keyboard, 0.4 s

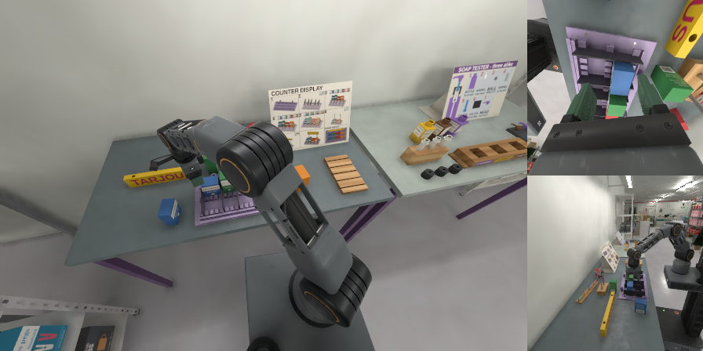R -250 542 419, 0 100 0, -52 0 85, 66. Base. Camera 709, 0 79 61, 100 0 0

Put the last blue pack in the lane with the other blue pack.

> a65 f24 s53 q39
